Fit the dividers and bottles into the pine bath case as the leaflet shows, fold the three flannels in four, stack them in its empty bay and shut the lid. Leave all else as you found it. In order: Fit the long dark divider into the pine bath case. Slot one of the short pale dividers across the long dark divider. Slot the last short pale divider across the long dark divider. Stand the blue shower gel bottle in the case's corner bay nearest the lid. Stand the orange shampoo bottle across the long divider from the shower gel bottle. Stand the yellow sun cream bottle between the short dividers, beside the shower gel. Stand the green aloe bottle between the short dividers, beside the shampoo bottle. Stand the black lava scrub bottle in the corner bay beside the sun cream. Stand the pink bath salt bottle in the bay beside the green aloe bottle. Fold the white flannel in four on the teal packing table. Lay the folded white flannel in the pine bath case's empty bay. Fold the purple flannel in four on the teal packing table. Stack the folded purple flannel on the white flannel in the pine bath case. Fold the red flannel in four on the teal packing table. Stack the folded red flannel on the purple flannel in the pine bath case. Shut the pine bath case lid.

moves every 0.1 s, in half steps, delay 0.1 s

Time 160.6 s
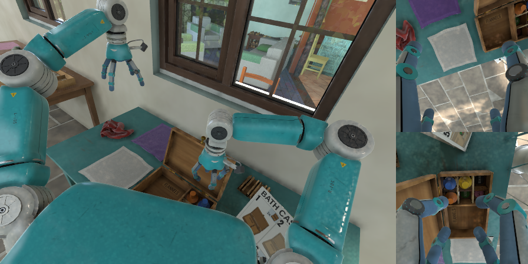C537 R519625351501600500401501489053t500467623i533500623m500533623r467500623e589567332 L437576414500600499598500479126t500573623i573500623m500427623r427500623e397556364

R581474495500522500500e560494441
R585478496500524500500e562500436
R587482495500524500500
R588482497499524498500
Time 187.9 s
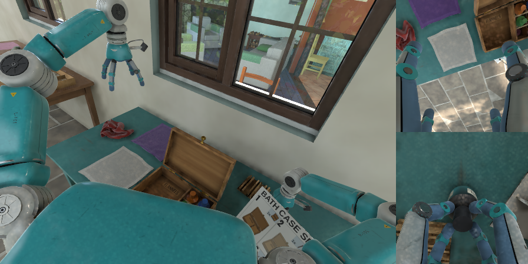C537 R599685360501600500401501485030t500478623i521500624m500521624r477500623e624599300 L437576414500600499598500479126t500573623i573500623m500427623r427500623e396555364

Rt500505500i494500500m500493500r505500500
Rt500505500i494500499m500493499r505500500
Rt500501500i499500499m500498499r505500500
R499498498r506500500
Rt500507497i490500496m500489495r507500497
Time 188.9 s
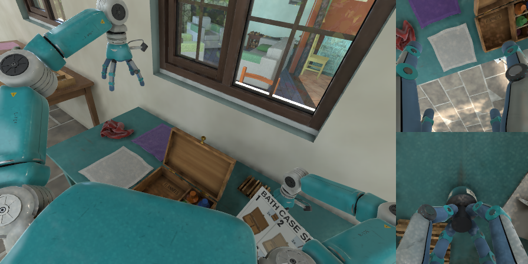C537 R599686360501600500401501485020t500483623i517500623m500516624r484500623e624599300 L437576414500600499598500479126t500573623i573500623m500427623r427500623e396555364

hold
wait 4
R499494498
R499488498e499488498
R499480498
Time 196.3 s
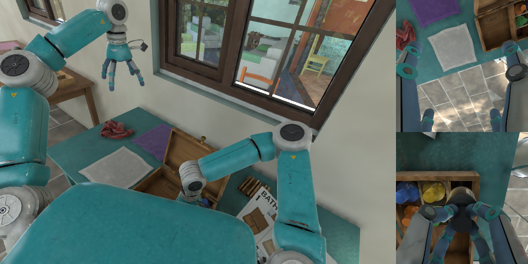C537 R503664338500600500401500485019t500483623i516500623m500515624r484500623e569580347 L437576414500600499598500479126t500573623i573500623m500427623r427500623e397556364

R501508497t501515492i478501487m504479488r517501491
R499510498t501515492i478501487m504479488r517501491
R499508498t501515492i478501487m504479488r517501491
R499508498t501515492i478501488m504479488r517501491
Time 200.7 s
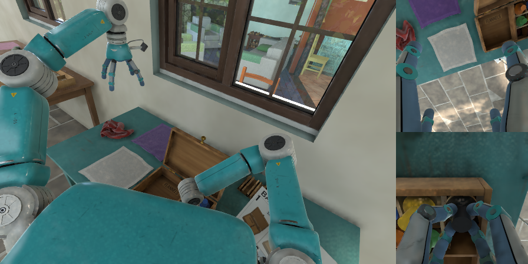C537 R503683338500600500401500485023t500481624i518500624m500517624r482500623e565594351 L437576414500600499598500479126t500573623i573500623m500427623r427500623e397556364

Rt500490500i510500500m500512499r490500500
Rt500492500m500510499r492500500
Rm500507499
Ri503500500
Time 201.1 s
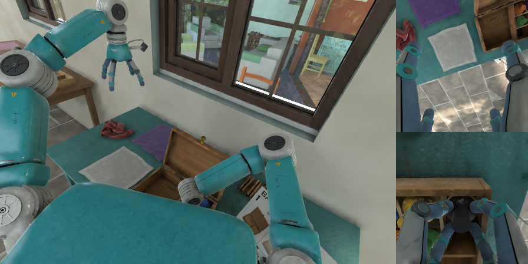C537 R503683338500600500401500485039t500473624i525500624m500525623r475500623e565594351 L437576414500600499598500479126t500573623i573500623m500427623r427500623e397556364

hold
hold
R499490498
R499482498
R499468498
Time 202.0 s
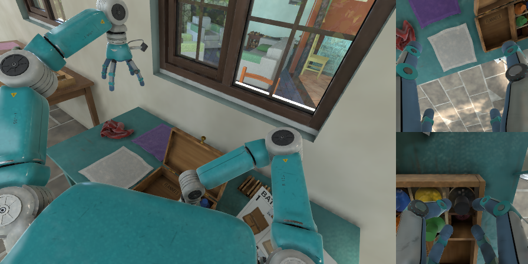C537 R504672338500600500401500485043t500472624i528500624m500528623r472500623e567587349 L437576414500600499598500479126t500573623i573500623m500427623r427500623e397556364

R510410505
R513408506
R515408507
R516410509e529446467
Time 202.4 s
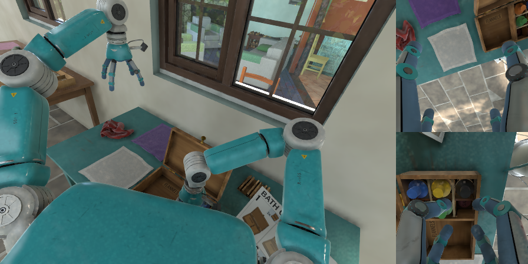C537 R506653339500600500401500485043t500472624i528500624m500528623r472500623e573575344 L437576414500600499598500479126t500573623i573500623m500427623r427500623e397556364

R516410509
R518410509
R520414510
R528422513
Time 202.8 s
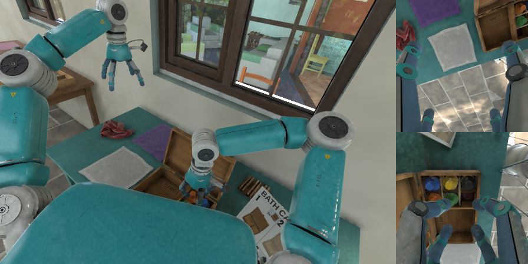C537 R510634342500600500401500485043t500472624i528500624m500528623r472500623e579565337 L437576414500600499598500479126t500573623i573500623m500427623r427500623e396555364

R536430517
R551446524
R564462531e550498461
R574472536
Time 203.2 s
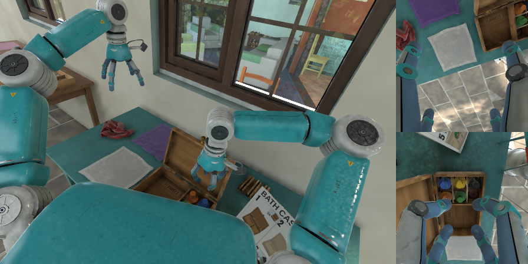C537 R519621346500600500401500485043t500472624i528500624m500528623r472500623e588561330 L437576414500600499598500479126t500573623i573500623m500427623r427500623e396555364

R578474536
R580476535
R580478535
R579478538501502497500
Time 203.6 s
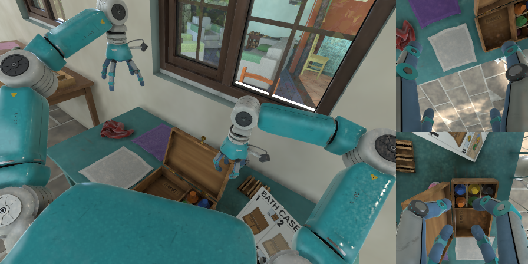C537 R536616354500600500401499485043t500472624i528500624m500528623r472500623e599563322 L437576414500600500598500479126t500573623i573500623m500427623r427500623e397556364

R577480539
R574486542e524508477
R569494546
R562506555
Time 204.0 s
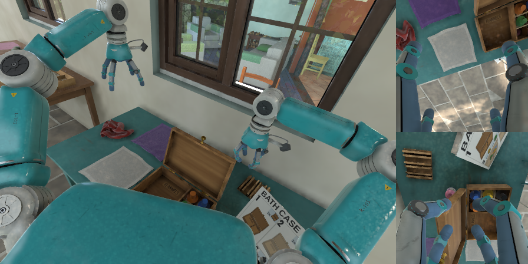C537 R552613364500600500401500486043t500472624i528500624m500528623r472500623e606566316 L437576414500600500598500479126t500573623i573500623m500427623r427500623e397556364

R553518562
R547524566
R545528569
R543530568e488520527
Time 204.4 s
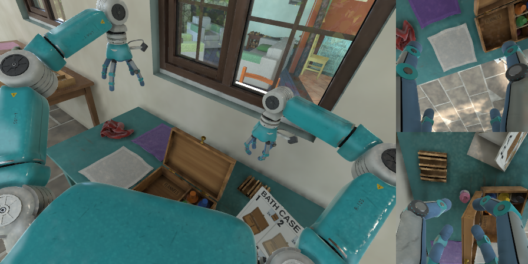C537 R564617377500600499401500486043t500472624i528500624m500528623r472500623e606571318 L437576414500600500598500479126t500573623i573500623m500427623r427500623e397556364

R540534565503500501500e485520531
R527538558501500504500e485526531
R513548549498500507500e484532533
R493558534497500510500
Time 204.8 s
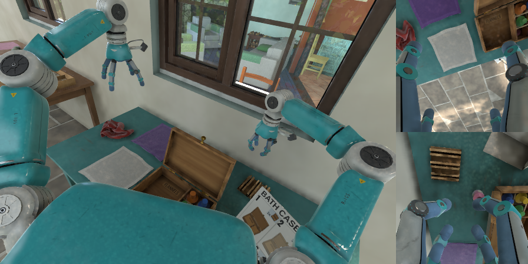C537 R571626391498600499401498486043t500472624i528500624m500528623r472500623e604576325 L437576414500600500598500479126t500573623i573500623m500427623r427500623e396556364

R476568521496498512500
R463572515495498517500
R460574512495500517500
R459576510493500517500
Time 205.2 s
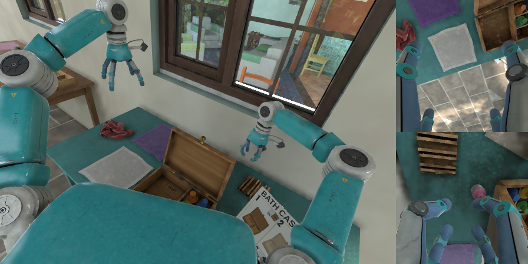C537 R565641396488599495402487485043t500472624i528500624m500528623r472500623e601585331 L437576414500600500598500479126t500573623i573500623m500427623r427500623e397556364

R458576506491498518500e481546526
R454574501486498515500
R452572496483498512500
R452568491479498512500
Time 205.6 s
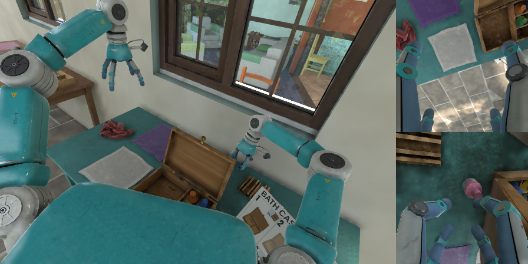C537 R555658397477596486404475486043t500472624i528500624m500528623r472500623e597595337 L437576414500600500598500479126t500573623i573500623m500427623r427500623e397556364

R456560488477498512500
R462550488480498509500
R471538489483498506500
R480526492489500504500
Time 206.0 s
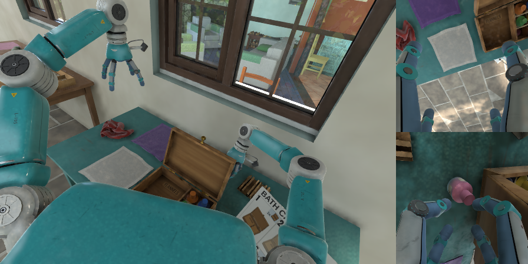C537 R546671395470591471407466489043t500472624i528500624m500528623r472500623e588606342 L437576414500600499598500479126t500573623i573500623m500427623r427500623e397556364

R488514496495500504500
R494504496
hold
hold
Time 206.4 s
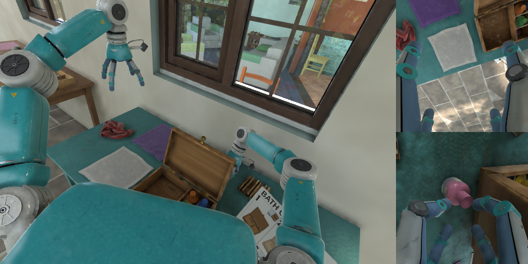C537 R544674394468589468408463490043t500472624i528500624m500528623r472500623e585610344 L437576414500600499598500479126t500573623i573500623m500427623r427500623e397556364

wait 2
R499500498
R499502496498500501500
R496506495
R496506495498500501500
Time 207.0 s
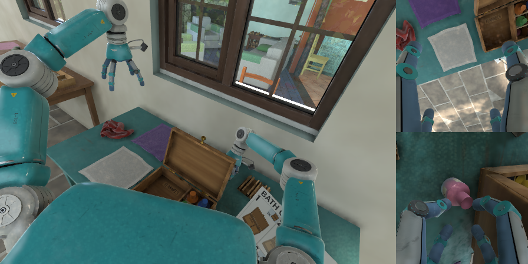C537 R544674393468589467408463491043t500472624i528500624m500528623r472500623e585611344 L437576414500600499598500479126t500573623i573500623m500427623r427500623e397556364

R495508493
R495508493498500501500
R496506495
R496506495498500501500
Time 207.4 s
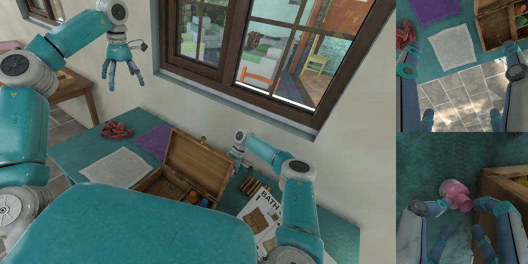C537 R543677392467588466408462491043t500472624i528500624m500528623r472500623e584612344 L437576414500600499598500479126t500573623i573500623m500427623r427500623e397556364

R495508493
R495508493498498501500
R495508493498498501500
R496506495498500501500
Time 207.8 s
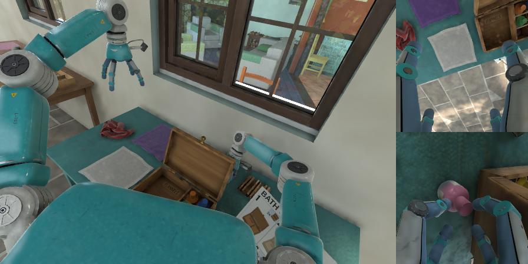C537 R542679392467587464408462491043t500472624i528500624m500528623r472500623e584614344 L437576414500600499598500479126t500573623i573500623m500427623r427500623e397556364

R496506495497500499500
R495506493
R495508493498500501500e496500501
R498508494
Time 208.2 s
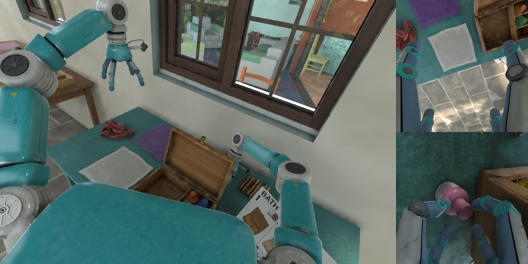C537 R541681391467587463408462491043t500472624i528500624m500528623r472500623e583615344 L437576414500600499598500479126t500573623i573500623m500427623r427500623e397556364

R496506495
R495508493
R495508493
R495508493
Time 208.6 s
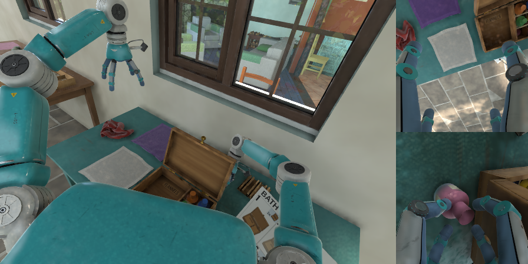C537 R541683390467587463408461492043t500472624i528500624m500528623r472500623e583615344 L437576414500600499598500479126t500573623i573500623m500427623r427500623e397556364

R496506495
R496506495
R497504497
R499502496
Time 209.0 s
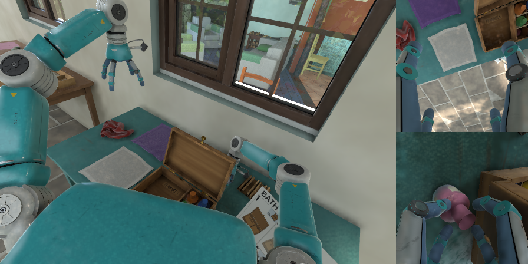C537 R540685389467587463408461492043t500472624i528500624m500528623r472500623e583616344 L437576414500600499598500479126t500573623i573500623m500427623r427500623e397556364

hold
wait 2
Rt500506499i494500499m500495500r505500500
hold
Rt500506500i494500500m500495500r505500500
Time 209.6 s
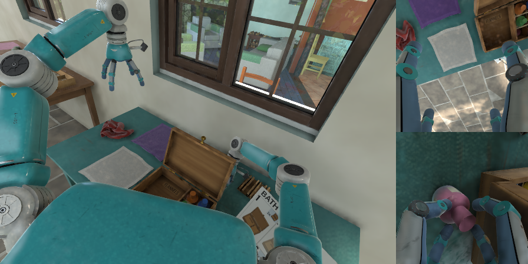C537 R540686389467587463408461492039t500474623i526500623m500526623r474500623e583617344 L437576414500600499598500479126t500573623i573500623m500427623r427500623e397556364

Rt500505500i495500500m500495500r505500500
Rt500504500i495500500m500495500r505500500
Rt500505500i495500500m500495500r505500500
Rt500505500i495500500m500497500r505500500
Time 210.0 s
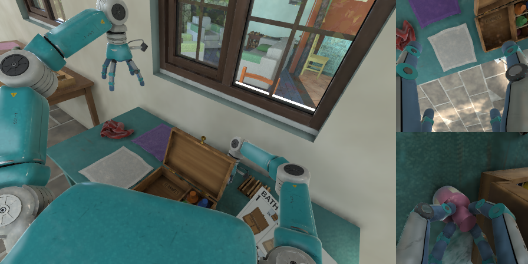C537 R540685389467587463408461492028t500480623i520500623m500521623r480500623e583617344 L437576414500600499598500479126t500573623i573500623m500427623r427500623e397556364

Rt500505500i500500499m500500499r505500500
Rt500505500i500500499m500500499r505500500
Rt500503499i494500498m500494498r504500498
Rt500507496i485500494m500485494r511500494
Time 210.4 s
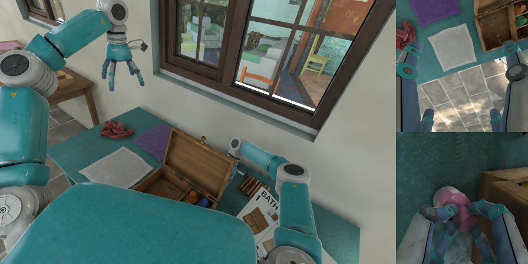C537 R540685389467587463408461492026t500484624i520500623m500523624r483500624e583617344 L437576414500600499598500479126t500573623i573500623m500427623r427500623e397556364

Rt500511493i479500490m500478490r517500490
Ri481500491
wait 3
Rr516501492
hold
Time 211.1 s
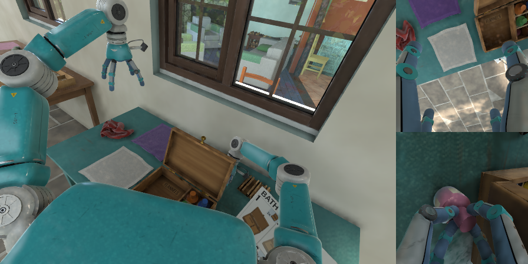C537 R540685389467587463408461491022t500485622i518500623m500520623r484500622e583617344 L437576414500600499598500479126t500573623i573500623m500427623r427500623e397556364

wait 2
R500494500
R503492501
R504486505
R507478508i482501491r516501492
R508472510i482501491r516501492
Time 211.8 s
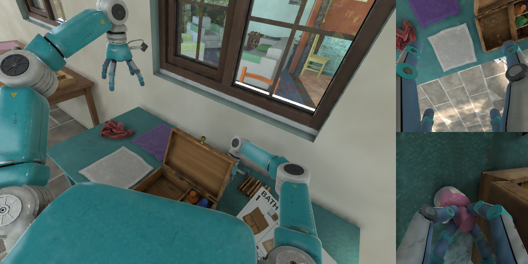C537 R540684389467587463408461492022t500485622i518500623m500520623r484500622e583616344 L437576414500600499598500479126t500573623i573500623m500427623r427500623e397556364

R513468512t500511495i481501490m501479490r517501491
R515464514t500511494i479501489m501478489r518501490
R515464512i479501489m501478489r518501490
R512470509i480502489m501478489r518502490
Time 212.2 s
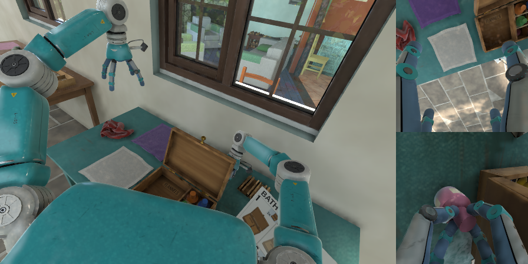C537 R543678392467587463408461492022t500485622i518500623m500520623r484500622e582614345 L437576414500600499598500479126t500573623i573500623m500427623r427500623e397556364

R509476507i480502489m501478489r518502490
R506484504i480502489m501478489r518502490
R503488501i480502490m501478489r518502490
Ri480502490m501478489r518502490
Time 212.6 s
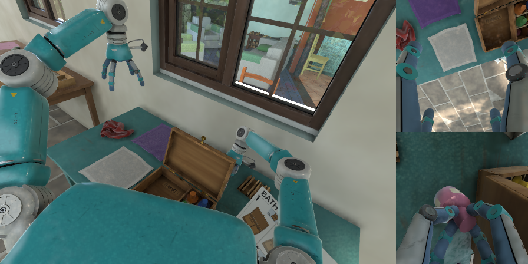C537 R545674394467587463408461492021t500485622i517500623m500520623r484500622e581612346 L437576414500600499598500479126t500573623i573500623m500427623r427500623e397556364

Ri480502490m501478489r518502490
Ri480502489m501478489r518502490
Ri480502489m501478489r518502490
Ri480502489m501478489r518502490
R504492499502500499500i480502490m501478489r518502490
R508484499504500499500i480502490m501478489r518502490
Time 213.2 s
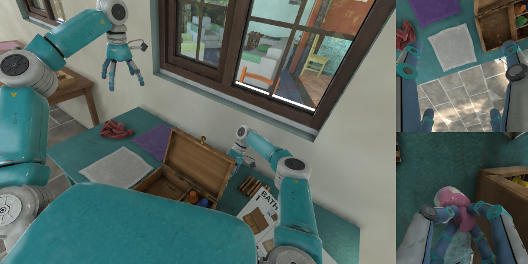C537 R545673394467587463408461492021t500485622i517500623m500520623r484500622e581611346 L437576414500600499598500479126t500573623i573500623m500427623r427500623e397556364

R516474503509500495500i480502490m501478489r518502490
R524464502514502491500i480502489m501478489r518502490e533466486
R535450503519502489500i480502489m501478489r518502490e545452478
R542438504523502488500i480502489m501478489r518502490e546442475
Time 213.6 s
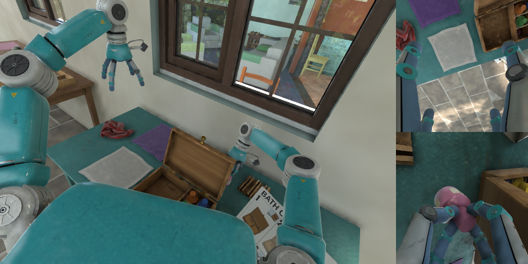C537 R550668396471591470406467489021t500485622i517500623m500520623r484500622e586607344 L437576414500600499598500479126t500573623i573500623m500427623r427500623e397556364

R544432504523502486500i480503490m501478489r518503490
R544426504521502486500i480503490m501478489r518503490
R540420501517502488500i480503490m501478489r518503490
R535416496513500489500i480503490m501478489r518503490
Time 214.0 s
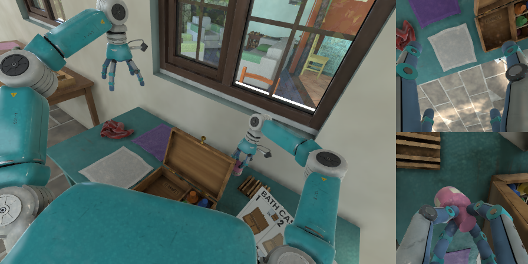C537 R559654397480597485403478486021t500485622i517500623m500520623r484500622e595595338 L437576414500600499598500479126t500573623i573500623m500427623r427500623e397556364

R530414494509500488500i480503490m501478489r518503490
R529412492505500490500i480503490m501478489r518503490
R528412490503500490500i480503490m501478489r518503490e503452484
R526412491504500492500i480503489m501478489r518503490e500450483
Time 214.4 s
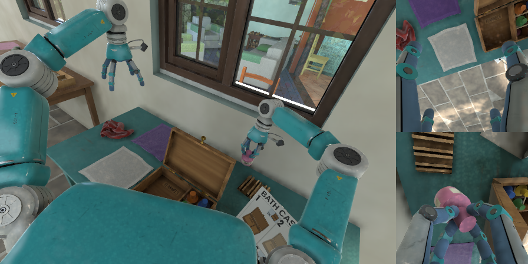C537 R566636396488599491402486485021t500485622i517500623m500520623r484500622e599586333 L437576414500600499598500479126t500573623i573500623m500427623r427500623e397556364

R526412491504500492500i480503489m501478489r518503490
R523416488503500490500i480503489m501478489r518503490
R512424481i480503490m501478489r518503490
R499436473501500497500i480503490m501478489r518503490
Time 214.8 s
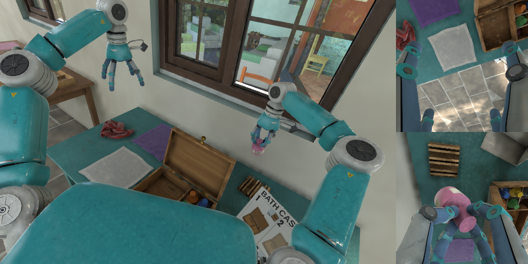C537 R572618394494600494401493485021t500485622i517500623m500520623r484500622e598576330 L437576414500600499598500479126t500573623i573500623m500427623r427500623e396556364

R479454459501500502500i480503490m501478489r518503490
R462470446498500505500i480503489m501478488r518503490
R450482437496500508500i480503489m501478488r518503490e518484473
R443486433495500510500i480503489m501478489r518503490e518486473
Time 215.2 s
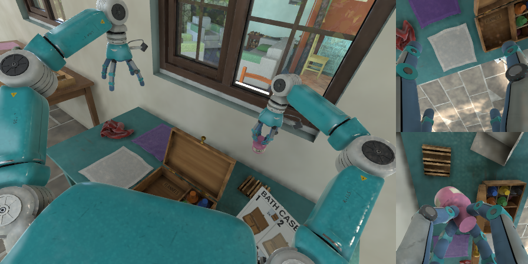C537 R566610385492599493402491485021t500485622i517500623m500520623r484500622e601572325 L437576414500600499598500479126t500573623i573500623m500427623r427500623e397556364

R440488432493500511500i480503490m501479489r518503490e515490476
R439490435493500511500i480503490m501479489r518503490
R436494440493500511500i480503490m501479489r518503490
R434498445493498511500i480503489m501479489r518503490
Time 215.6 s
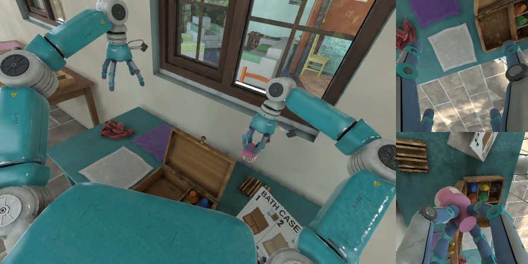C537 R553609372484598489403483486021t500485622i517500623m500520623r484500622e604569320 L437576414500600499598500479126t500573623i573500623m500427623r427500623e397556364

R429508455493498509500i480503489m501479489r518503490
R424516465490500508500i480503489m501479489r518503490
R421522473490500508500i480503490m501479489r518503490e473500531
R417524476490498508500i480503490m501479489r518503490e470502534
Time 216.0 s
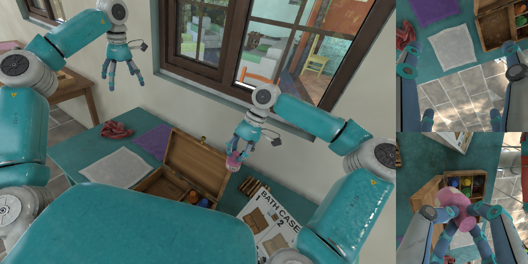C537 R538611363478596483404476487021t500485622i517500623m500520623r484500622e603570322 L437576414500600499598500479126t500573623i573500623m500427623r427500623e397556364

R417524476489498506500i480503490m501479489r518503490e465504538
R417526476489500506500i480504489m501479489r518503490e461508539
R418526478489500506500i480504489m501479489r518504490e460508537
R417526476490498508500i480504489m501479489r518504490
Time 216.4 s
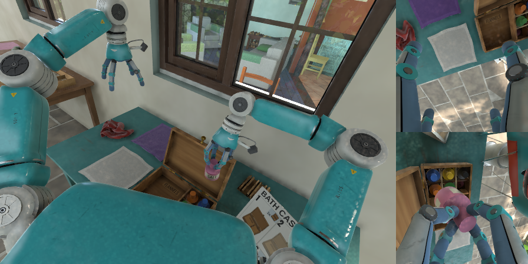C537 R520618358474594476405471488021t500485622i517500623m500520623r484500622e595570330 L437576414500600499598500479126t500573623i573500623m500427623r427500623e397556364

R420526477490498508500i480504489m501479489r518504490
R424530476489500506500i480504490m501479489r518504490
R431538480491500505500i480504490m501479489r518504490
R442548480495500504500i480504490m501479489r518504490
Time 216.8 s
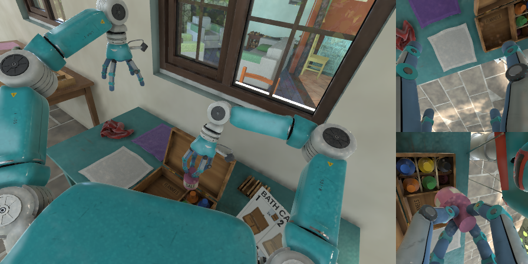C537 R503624353471590468407466490021t500485622i517500623m500520623r484500622e586574338 L437576414500600500598500479126t500573623i573500623m500427623r427500623e397556364

R455562482497500503500i480504489m501479489r518504490e470524523
R466572482i480504489m501479489r518504490
R474578486i480504489m501479489r518504490
R479580488500500500500i480504489m501479489r518504490
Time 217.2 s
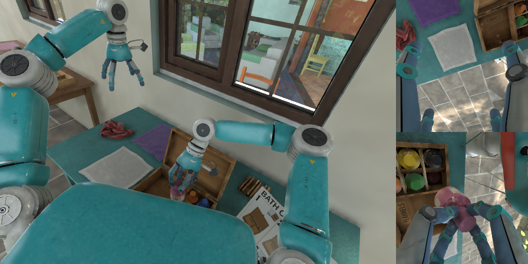C537 R494639349469589466407464490021t500485622i517500623m500520623r484500622e579580344 L437576414500600500598500479126t500573623i573500623m500427623r427500623e397556364

R487578492i480504490m501479489r518504490
R492574494i480504490m501479489r518504490e489540512
R496562495i480504490m501479489r518504490e493532509
R497548499i480504489m501479489r518504490e496526506
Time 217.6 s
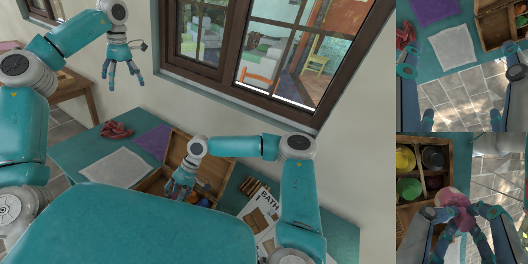C537 R491656348469589466407464490021t500485622i517500623m500520623r484500622e576589347 L437576414500600499598500479126t500573623i573500623m500427623r427500623e397556364

R499530498i480504489m501479489r518504490e497518503
R501518497i480504489m502479489r518504490e494508502
R500504500t500510495i480504490m502479489r518504490e496502501
Ri480504490m502479489r518504490
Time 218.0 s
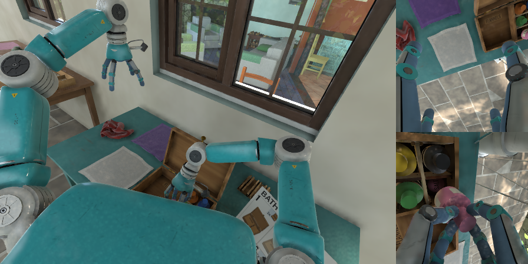C537 R491663348469589466407464490021t500485622i517500623m500520623r484500622e575593348 L437576414500600499598500479126t500573623i573500623m500427623r427500623e397556364

Ri480504490m502479489r518504490
Ri480504490m502478489r518504491
Ri480504489m502478488r518504490
R501498497i480504489m502478488r518504490
R501500497499500498500i480504489m502479489r518504490
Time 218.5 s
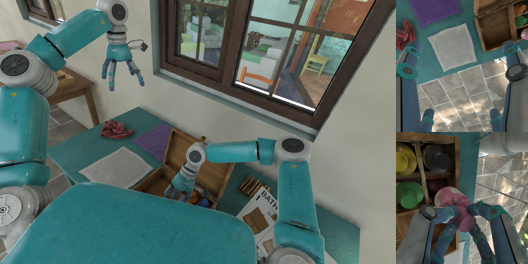C537 R491663348469589466407464490021t500485622i518500623m500520623r484500622e575593348 L437576414500600499598500479126t500573623i573500623m500427623r427500623e397556364

R501504497499500496500i480504490m502479489r518504491
R501508497501500496500i480504490m502479489r518504491
R501508497i480504490m502479489r518504491
R499508498499500498500i480504489m502479489r518504490
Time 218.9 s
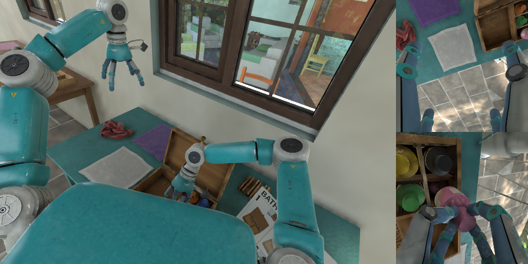C537 R492664348471590466406466490021t500485622i518500623m500520623r484500623e574594348 L437576414500600499598500479126t500573623i573500623m500427623r427500623e397556364

R499508498i480504489m502479489r518504490
R499508498i480504489m502479489r518504490
R499508498i480504490m502479489r518504490
R499508498i480504490m502479489r518504490
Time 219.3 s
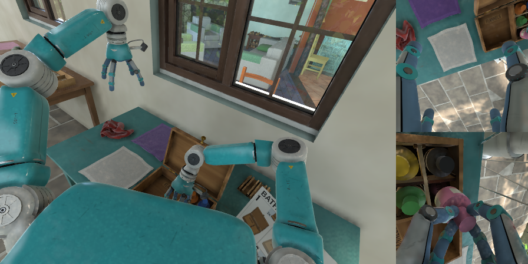C537 R491667348472589465406467491021t500485622i517500623m500520623r484500623e573595349 L437576414500600499598500479126t500573623i573500623m500427623r427500623e397556364

R500508500i480504490m502479489r518504490
R500510500i480504490m502479489r518504490
R501510497i480504489m502479489r518504490
R501508497i480504489m502479489r518504490
